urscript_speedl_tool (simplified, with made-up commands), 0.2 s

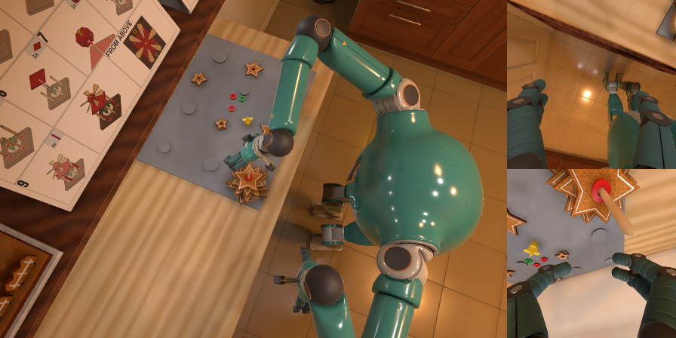R -36 883 338, -47 85 21, -60 -14 -79, 55, tips 0 -37 135, 12 36 136, -12 36 136. L 140 829 -37, -1 100 -1, 10 1 100, 126, tips 0 75 145, 12 -74 147, -12 -74 147. Base. Camera 1058, 2 95 31, 100 -2 0

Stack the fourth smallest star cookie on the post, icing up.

right: speedl(in_tool([0.001, -0.212, 0.008, 0.14, 0.12, 0.08]), a=5)
right: rq_move(143)
right: set_thumb([0.000, 0.000, 0.000])
right: set_index([0.000, 0.000, 0.000])
right: set_middle([0.000, 0.000, 0.000])
left: speedl(in_tool([0.000, 0.000, 0.000, 0.00, 0.00, 0.00]), a=5)
left: rq_move(0)
left: set_thumb([0.000, 0.000, 0.000])
left: set_index([0.000, 0.000, 0.000])
left: set_middle([0.000, 0.000, 0.000])
set_base([0.000, 0.000, 0.00])
